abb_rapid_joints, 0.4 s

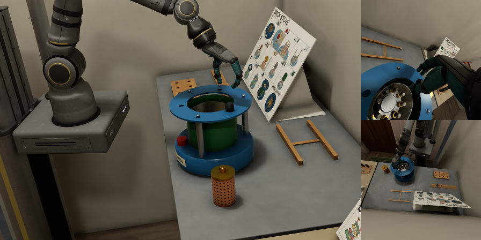R joints -3 10 -4 107 -30 34 51, 530 -46 241, 0 1 -100, 86 -50 0, 35, tips 12 16 104, 20 63 106, 5 64 105. Torso joints 566. Base. Camera 616 -1187 734, -17 87 -46, 98 14 -10
MoveAbsJ [-3.4,10.2,-4.5,106.7,-30.3,33.5,50.7], vmax, fine, tool0;
g_MoveTo 34.7;
Set_thumb [12.2,16.2,104.4];
Set_index [20.4,63.4,105.6];
Set_middle [5.0,63.6,105.2];
Set_torso [565.8];
Set_base [0.0,0.0,0.0];

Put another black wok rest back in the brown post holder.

MoveAbsJ [0.8,12.2,-6.7,103.6,-27.4,33.6,46.5], vmax, fine, tool0;
g_MoveTo 34.9;
Set_thumb [12.3,16.0,104.4];
Set_index [20.4,63.5,105.5];
Set_base [-0.2,0.1,0.0];
